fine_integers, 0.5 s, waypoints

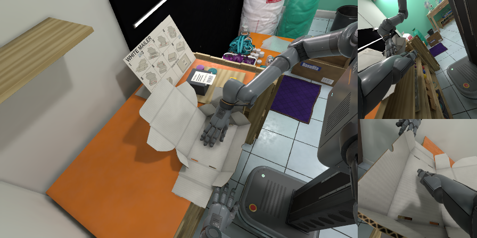R 438 4 857, 0 -5 -100, 23 97 -5, 29, tips 57 103 74, 34 144 95, 6 153 101, -22 144 97. L 299 333 838, 3 -23 -97, -11 97 -24, 28, tips 58 -103 74, 33 -142 96, 6 -153 101, -22 -144 97. Camera 290 452 1641, 38 -44 -81, -86 -48 -14
43761,372,85699,3652,31159,-809,2876,5739,10332,7362,3353,14440,9484,560,15275,10094,-2184,14384,9700,29857,33273,83752,-1774,30973,-3699,2826,5754,-10310,7397,3331,-14245,9604,560,-15326,10094,-2186,-14411,9723

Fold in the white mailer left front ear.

43681,91,85146,3653,31259,-1371,1349,5741,10334,7360,3338,14431,9522,560,14169,11193,-2184,14402,9659,35044,30492,87718,-1792,30973,-3724,2823,5752,-10311,7399,3339,-14231,9619,560,-15297,10123,-2176,-14432,9699
